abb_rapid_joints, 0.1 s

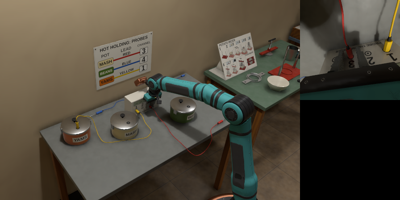R joints -9 13 94 -2 59 7, 821 112 55, 24 1 -97, -5 100 -1, 33. Base. Camera -412 1016 1234, 65 -48 -59, -57 -82 4
MoveAbsJ [-8.9,12.6,94.2,-2.1,59.1,6.6], vmax, fine, tool0;
g_MoveTo 32.5;
Set_base [0.0,0.0,0.0];

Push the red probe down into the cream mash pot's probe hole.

MoveAbsJ [-8.9,12.5,94.3,-2.1,59.1,6.5], vmax, fine, tool0;
Set_base [-0.1,0.0,0.0];
